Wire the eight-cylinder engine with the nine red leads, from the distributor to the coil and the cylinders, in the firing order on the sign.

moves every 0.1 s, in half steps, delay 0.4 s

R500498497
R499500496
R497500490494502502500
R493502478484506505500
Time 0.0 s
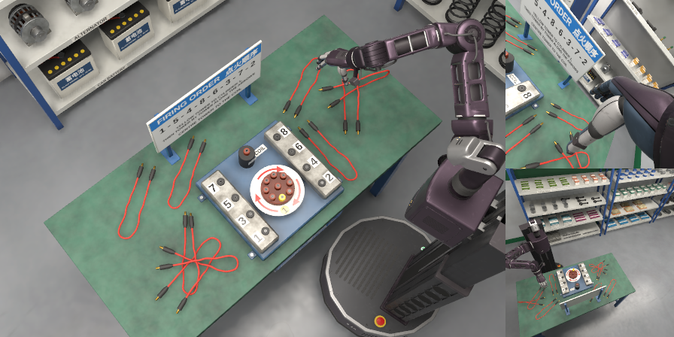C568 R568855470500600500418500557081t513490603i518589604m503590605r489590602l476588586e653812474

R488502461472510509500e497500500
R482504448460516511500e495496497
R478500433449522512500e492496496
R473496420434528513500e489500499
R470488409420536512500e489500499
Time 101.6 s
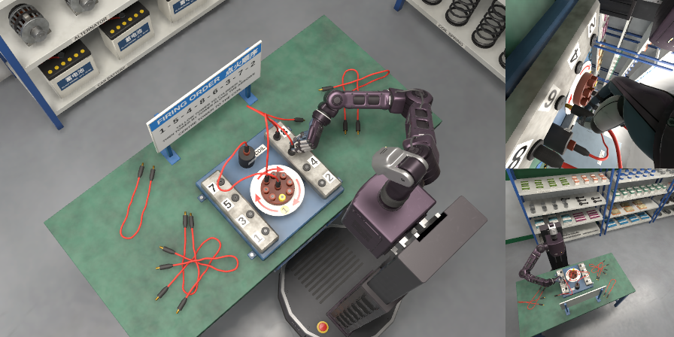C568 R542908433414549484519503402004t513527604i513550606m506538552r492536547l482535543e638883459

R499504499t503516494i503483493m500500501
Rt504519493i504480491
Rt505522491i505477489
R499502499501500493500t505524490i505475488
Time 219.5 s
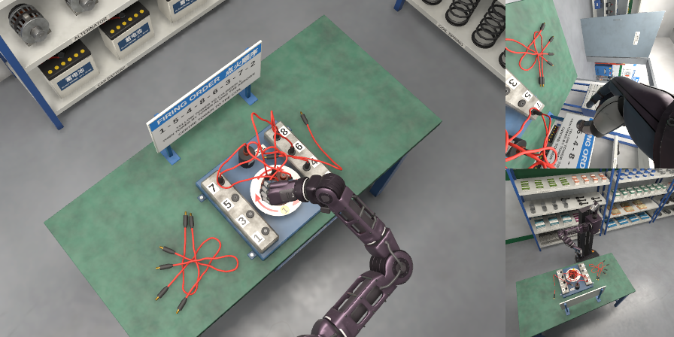C568 R513851373461571559415496447015t513520604i513559605m505537562r492534555l482533551e595846324

R398594461502474499500
R404600465502474499500
R409606465502472499500
R413610465502472499500
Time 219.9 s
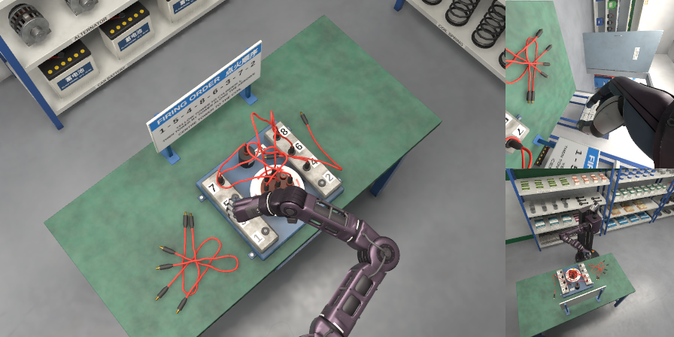C568 R490864365452570553424497435015t513520604i513559605m505537563r492534555l482533551e586845331

R417612468502472499500
R417612468503472501500
R417614468503470501500
R419612467503472501500
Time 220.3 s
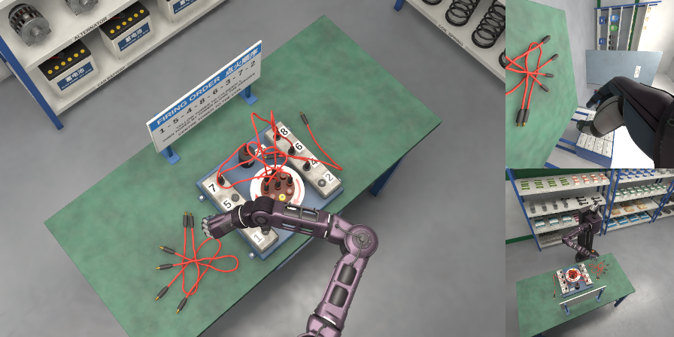C568 R472884358444570544437498423015t513520604i513559605m505537562r492534555l482533551e573848338

R426608473502474499500e407560508
R436602481502478499500e416556499
R451590490502484499500e429556493
R468574497503490501500e448554489
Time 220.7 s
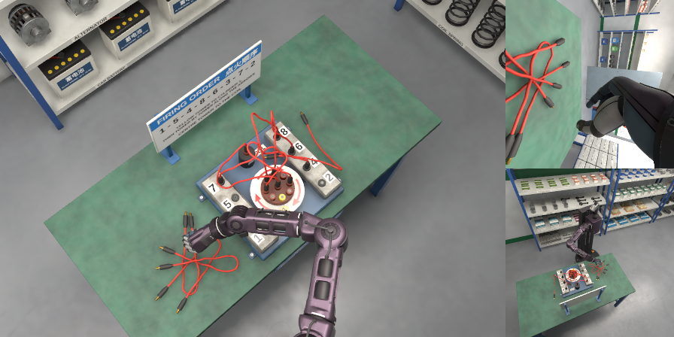C568 R457906352436569534452499412015t513520604i513559605m505537563r492534555l482533551e555857343

R485550500e472534491
R494526501e487516495
Re497504499
hold
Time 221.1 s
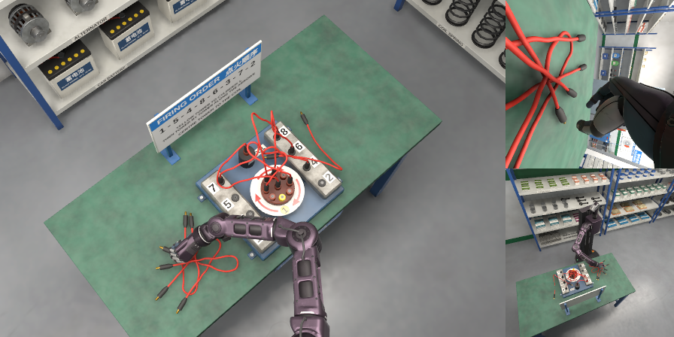C568 R446924349433569526463500407015t513520604i513559605m505537563r492534555l482533551e541868342

hold
hold
hold
R502496499
hold
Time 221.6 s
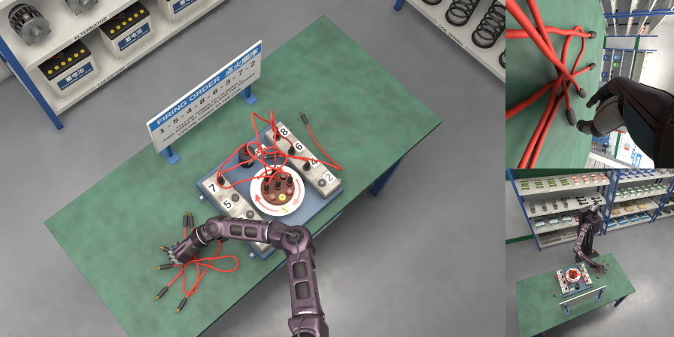C568 R445927350433569527463500407015t513520604i513559605m505537563r492534555l482533551e539870341

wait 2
R487506501
R477516506
R471526509499500498500
R477530508i500499500
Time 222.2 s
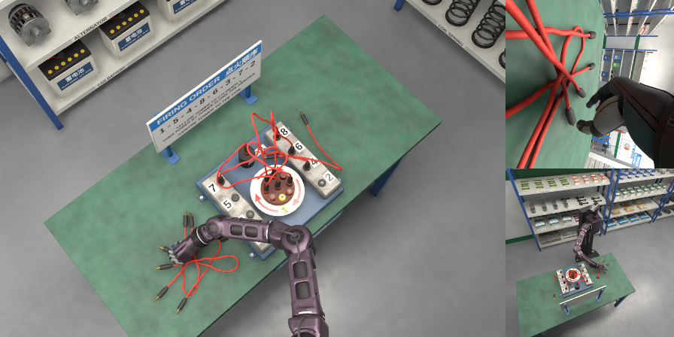C568 R446927350433569527463500407015t513520604i513559605m505537563r492534555l482533551e540870341

R486526504t500505499i500496499m500500499l500500499
R496522500t500502500i500498500m499500500
R499514498t500505499i500496499m500500499
Rt501509498i502492498m500500498r500500498l501500498
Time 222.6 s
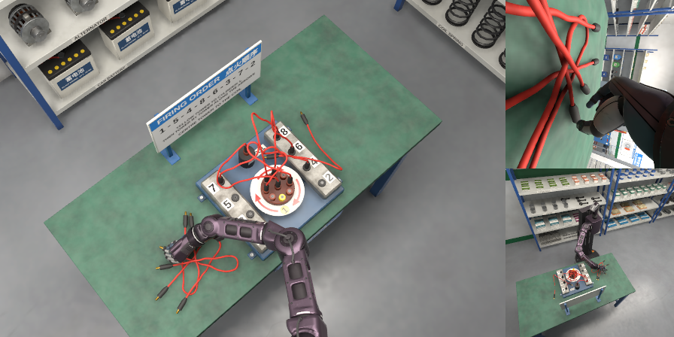C568 R441931352433570526463500407015t513520604i513558605m505537562r492534555l482533551e533874340

Rt500501500i500499500m501500500r500500501l501500500
Rt500504499i500496499m500500499r500500499l501500499
Rt501508498i501492498m500500497r500500498l500500498
Rt501511497i502490497m500500497
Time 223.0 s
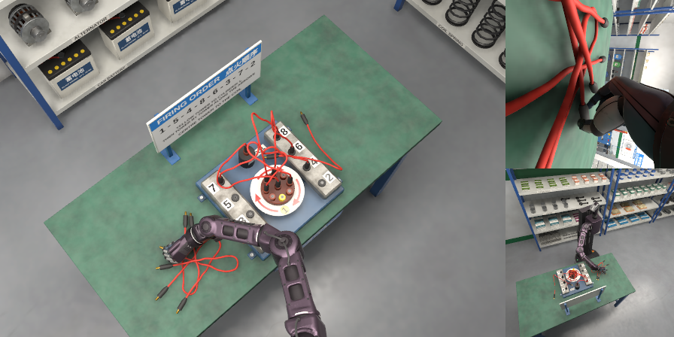C568 R440935352433569526463500407007t513526603i513554604m505536561r492534555l482533549e532876338

Rt501511497i502490497m500500497r500500498l501500498
Ri501490497m500500497r500500498l501501498
Rr500500498
Ri501489497m500500497r500500498l500500498
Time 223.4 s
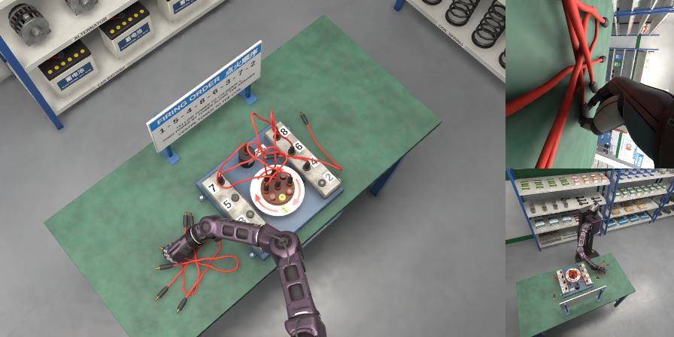C568 R440935352433569526463500407004t513528603i514552604m505536559r492534553l482533548e532876339

Rt502511497r500500498l500500498
R492490502501500502500t502519493i503482493m500501498r500500498
R477472506503500505500t503524489i504477489r500501498
R459442510505500511500t503524489m500501499l500501499
